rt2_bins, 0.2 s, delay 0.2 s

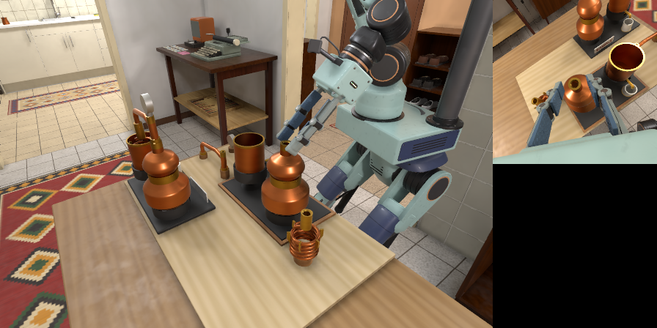R 408 169 986, 65 -6 -76, -12 -99 -2, 49. Camera 666 660 1271, -26 -81 -53, -94 33 -5

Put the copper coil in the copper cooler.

0 120 151 136 128 133 135 159
